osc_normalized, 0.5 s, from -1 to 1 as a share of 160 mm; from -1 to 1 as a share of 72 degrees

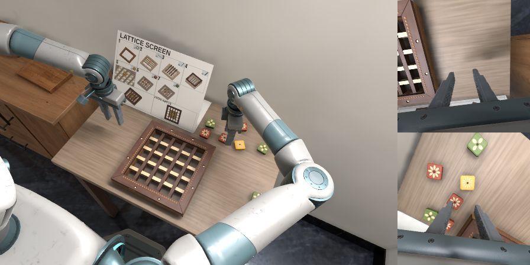R 661 -226 76, -1 1 -100, -92 -38 0, 53. L 521 199 99, 0 0 -100, 0 100 0, 45. Base. Camera 98 -303 940, 51 18 -84, 41 -91 5

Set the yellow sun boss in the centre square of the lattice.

[0.067, -0.185, -0.088, -0.004, -0.002, 0.052, 0.17, 0.000, -0.003, 0.001, 0.000, 0.000, 0.000, 0.30, 0.000, 0.000, 0.000]
